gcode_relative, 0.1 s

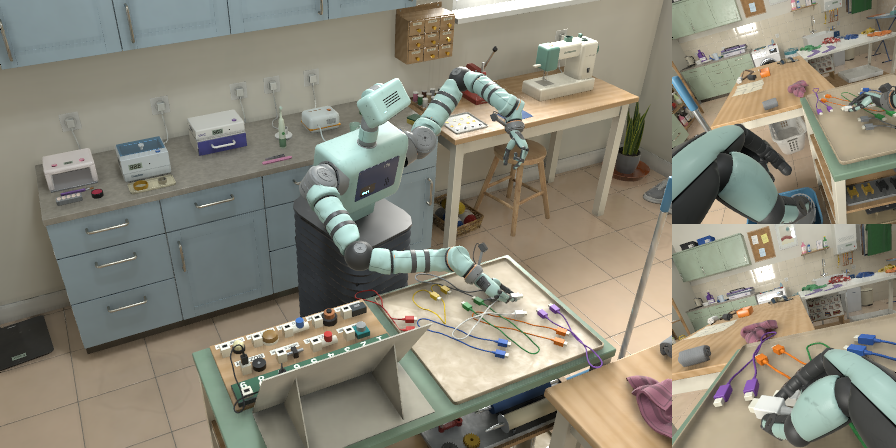R 728 -3 46, 48 71 -52, 83 -56 0, 6, tips 13 26 104, 13 53 105, 6 37 55. L 427 333 247, 0 -50 -87, -100 0 0, 15, tips 12 -20 104, 13 -59 105, 6 -36 62. Base. Camera 1600 -1358 1320, -66 52 -55, 63 77 -2

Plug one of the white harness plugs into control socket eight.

T1 G91 G1 X-0.2 Y-0.3 Z6.3 A0.0 B0.0 C0.0 S0.0
T1 M100 (thumb) -0.1 1.0 -0.2
T2 G91 G1 X0.0 Y0.0 Z0.0 A0.0 B0.0 C0.0 S15.1
